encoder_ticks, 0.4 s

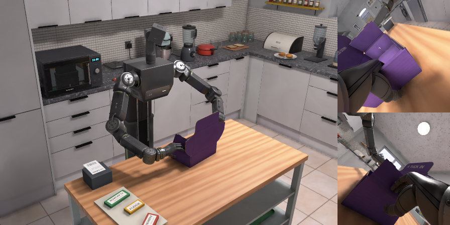R joints 34 38 -39 66 136 -73 -97, 518 -155 82, 5 73 -68, 6 68 73, 40, tips 13 12 104, 17 63 105, 3 67 106, -10 67 102, -23 69 92. L joints 45 40 -62 91 86 -57 -49, 485 96 16, 0 -6 -100, -12 99 -6, 29, tips 13 -18 104, 17 -60 105, 3 -61 105, -10 -61 102, -23 -62 91. Torso joints 793. Base. Camera 1777 -1238 1107, -71 57 -42, 62 78 1
2439,2480,1605,2795,3596,1212,940,40,13,12,104,17,63,105,3,67,106,-10,67,102,-23,69,92,2555,2500,1342,3080,3030,1404,1486,29,13,-18,104,17,-60,105,3,-61,105,-10,-61,102,-23,-62,91,793,0,0,2048

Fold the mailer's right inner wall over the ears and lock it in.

2567,2484,1461,2858,3449,1218,1057,43,13,12,104,18,69,106,3,66,105,-10,67,102,-23,69,92,2554,2497,1338,3075,3026,1404,1487,30,13,-19,104,17,-60,105,3,-60,105,-10,-59,102,-23,-61,91,793,0,0,2048
